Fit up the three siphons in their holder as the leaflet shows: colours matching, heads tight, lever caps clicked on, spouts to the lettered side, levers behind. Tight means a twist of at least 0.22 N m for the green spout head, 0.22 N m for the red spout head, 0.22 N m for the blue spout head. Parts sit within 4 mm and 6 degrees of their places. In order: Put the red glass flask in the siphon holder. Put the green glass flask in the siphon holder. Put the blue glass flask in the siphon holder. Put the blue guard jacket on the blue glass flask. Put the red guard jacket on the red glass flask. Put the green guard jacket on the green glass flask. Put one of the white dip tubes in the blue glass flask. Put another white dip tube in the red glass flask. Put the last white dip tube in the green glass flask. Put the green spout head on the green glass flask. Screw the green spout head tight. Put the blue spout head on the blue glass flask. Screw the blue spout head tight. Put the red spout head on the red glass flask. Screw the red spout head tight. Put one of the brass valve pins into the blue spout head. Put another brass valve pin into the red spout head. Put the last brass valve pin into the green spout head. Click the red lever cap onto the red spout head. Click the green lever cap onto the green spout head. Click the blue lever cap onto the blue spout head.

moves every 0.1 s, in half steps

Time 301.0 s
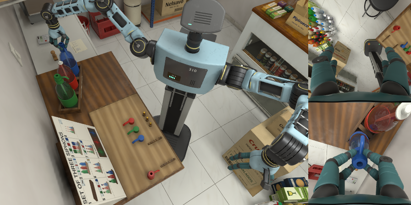C557 R372718486498600499428498430011t520487630i519514633m481513629r481488633e448648487 L598679300500600500406500533112t519566631i519434631m481434631r481566631e646641357

R500512500498610498500e496488488
R500512498500574498500e497496494
Re498502498
hold
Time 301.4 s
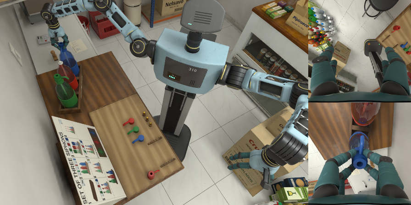C557 R372718487498600500405498470011t520487630i519514633m481513629r481488632e448646485 L598678300500600500406500533112t519566631i519434631m481434631r481566631e646641357

hold
hold
hold
R500506498
R500500498
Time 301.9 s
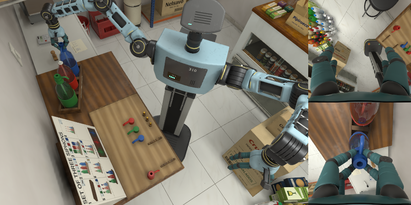C557 R372718487498600500404498472011t520487630i519514633m481513629r481488633e448646485 L598679300500600500406500533112t519566631i519434631m481434631r481566631e646641357

R500494498
R500490500498500500500
R502488500498478500500
R504488499498450500500
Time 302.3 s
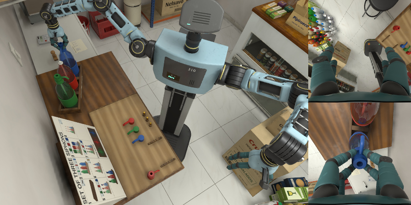C557 R372718486499600500406499466011t520487630i519514633m481513629r481488633e448646485 L597678300500600500406500533112t519566631i519434631m481434631r481566631e646641357

R504488499500414500500
R506488501500388502500
R506488501500370502500
R506490501500364500500e500524512
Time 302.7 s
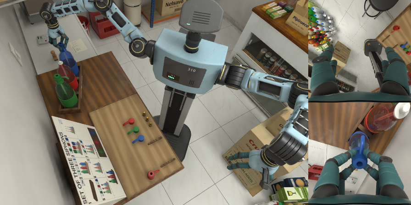C557 R372718486499600499443498418011t520487630i519514633m481513629r481488632e448648487 L598678300500600500406500533112t519566631i519434631m481434631r481566631e646641357

R504492501500362500500
R504492501500364500500
R504492499500378500500
R504492499500400500500
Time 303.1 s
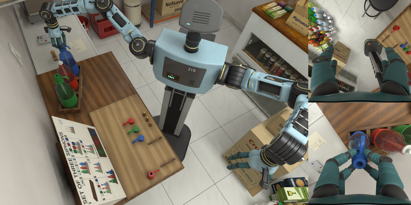C557 R372718486500600498514498401011t520487630i519514633m481513629r481488632e448652488 L598678300500600500406500533112t519566631i519434631m481434631r481566631e646641357

R506496499500434500500
R506502501
hold
hold
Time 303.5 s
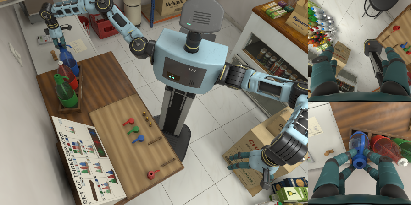C557 R372718486500600498534498406011t520487630i519514633m481513629r481488632e448653489 L598678300500600500406500533112t519566631i519434631m481434631r481566631e646641357

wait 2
Rt499523487i500458469m500468478r500541469
R502498502t499511495i500475486m500482491r500524486
R502496502t499497500i500499496m500502500r500500497
R502494502t499491502i500508499m500509502r500490499
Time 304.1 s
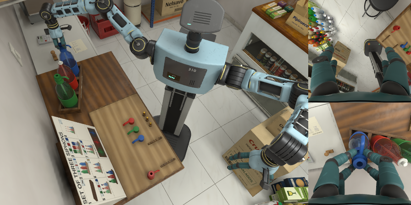C557 R372718486501600498534498406012t520486630i519514632m481513629r481488632e448653488 L598678300500600500406500533112t519566631i519434631m481434631r481566631e646641357

R502490502t499490502i500509499m500510502r500489499
R504482499t499491501i500510499m500510501r500488499
R509462495502498502500t499496500i500507499r500494500
R518444483i500503500m500503500e519476507
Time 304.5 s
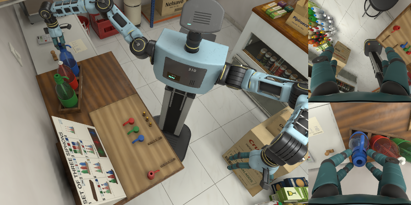C557 R372716486500600499534499406032t519475631i519524631m481524631r481476631e448652488 L598678300500600500406500533112t519566631i519434631m481434631r481566631e646641357

R542442455502492502500e537466519
R566454427502486500500m500499500
R587476406500482500500i500499500
R597494394500480500500r500501500
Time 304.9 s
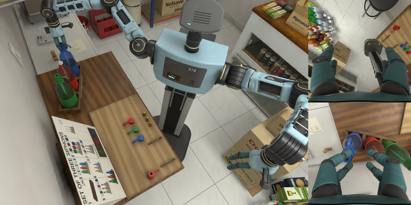C557 R380708476499600500540501408033t518476631i519525631m481524631r481475631e455645492 L598678300500600500406500533112t519566631i519434631m481434631r481566631e646641357

R598510388498478498500
R598522388498476498500e534484513
R599530390498474498500e524494511
R597536390498470498500
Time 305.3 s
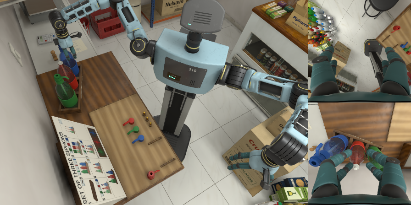C557 R395711458499600501551501414033t518476631i519524631m481524631r481476631e462641494 L598679300500600500406500533112t519566631i519434631m481434631r481566631e646641357

R597538390498468498500
R597540392497466496500
R597542392497462496500
R597544392498460498500e470510486
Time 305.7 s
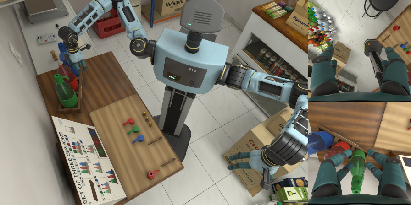C557 R411717440499600501566501425033t518476631i519524631m481524631r481476631e462640493 L598679300500600500406500533112t519566631i519434631m481434631r481566631e646641357

R595546393498456498500
R595546393498454498500
R593546393498450498500
R593548393498450498500
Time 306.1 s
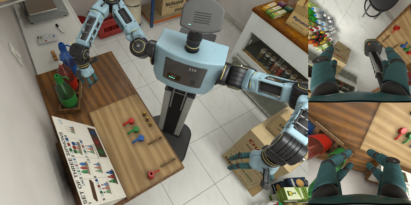C557 R425725423499600501583501444033t518476631i519524631m481524631r481476631e453643488 L598679300500600500406500533112t519566631i519434631m481434631r481566631e646641357

R593548395498448498500
R592548397498448498500
R590546399498448498500
R590546401498448498500
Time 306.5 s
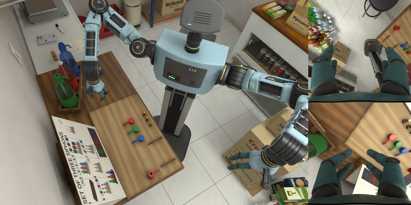C557 R440732406499600501595501470033t518476631i519524631m481524631r481476631e439651477 L598679300500600500406500533112t519566631i519434631m481434631r481566631e646641357

R590546399498448498500
R590546399498448498500
R590546397498450498500
R592546397498450500500e478660370
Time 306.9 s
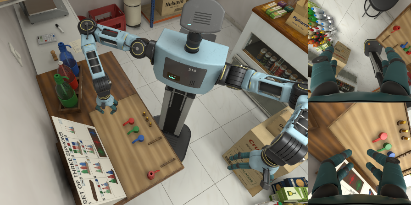C557 R454740389500600501600500500033t518476631i519524631m481524631r481476631e427672459 L598679300500600500406500533112t519566631i519434631m481434631r481566631e646641357

R593546395498452500500
R595544395498452500500
R595544393498454500500
R595544393498456500500
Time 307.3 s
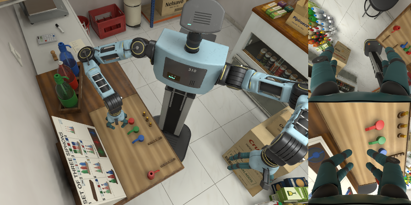C557 R468748371501600501597499526033t518476631i519524631m481524631r481476631e429695437 L598679300500600500406500533112t519566631i519434631m481434631r481566631e646641357

R595544395498458500500
R595542395496460501500
R593540395496464501500
R593540393496468501500
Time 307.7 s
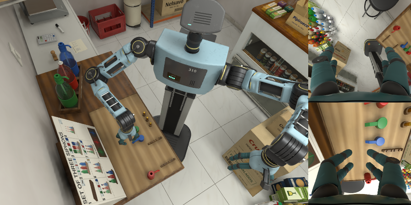C557 R482754356501600501589499545033t518476631i519524631m481524631r481476631e440706416 L598679300500600500406500533112t519566631i519434631m481434631r481566631e647641357

R593538393496470501500
R593534391496474501500
R593530391496476501500
R591526393496478501500
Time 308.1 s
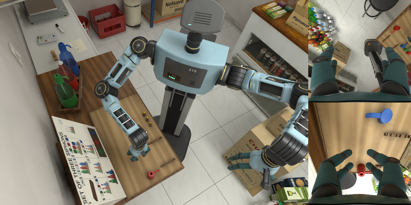C557 R499761336501600501580499560033t518476631i519524631m481524631r481476631e455709398 L598679300500600500406500533112t519566631i519434631m481434631r481566631e647641357

R584520402496480501500
R574514414496484501500
R558508431496488501500
R543504447496490501500
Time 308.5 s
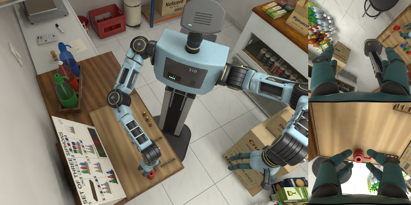C557 R511764322500600501574499567033t518476631i519524631m481524631r481476631e472706386 L599679300500600500406500533112t519566631i519434631m481434631r481566631e647641357

R524502470
R508500487
hold
hold
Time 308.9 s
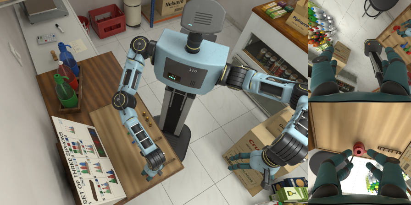C557 R515764316500600500572500570033t518476631i519524631m481524631r481476631e477704383 L599679300500600500406500533112t519566631i519434631m481434631r481566631e647641357

hold
hold
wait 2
R496500503
R494500503
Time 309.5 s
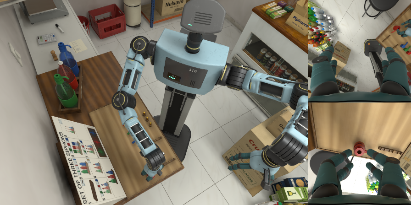C557 R515764316500600500572500570033t518476631i519524631m481524631r481476631e477704383 L599679300500600500406500533112t519566631i519434631m481434631r481566631e647641357

hold
hold
hold
R499514504
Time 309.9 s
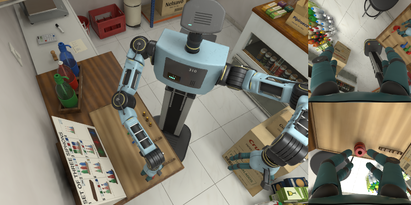C557 R515765316500600500572500570033t518476631i519524631m481524631r481476631e477704383 L599679300500600500406500533112t519566631i519434631m481434631r481566631e647641357

R499534504
R499554504500502500500
R499562504
R499558504
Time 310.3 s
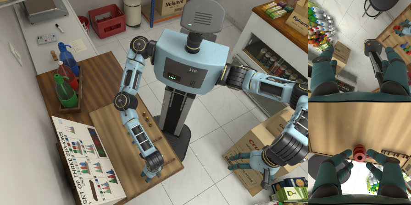C557 R515773316500600500572500569033t518476631i519524631m481524631r481476631e479706384 L599679300500600500406500533112t519566631i519434631m481434631r481566631e647641357

R499546504t500505500i500496500m500495500r500505500
R499530504
R501516504t500505500i500496500m500495500r500505500
Rt500505500i500496500m500495500r500505500
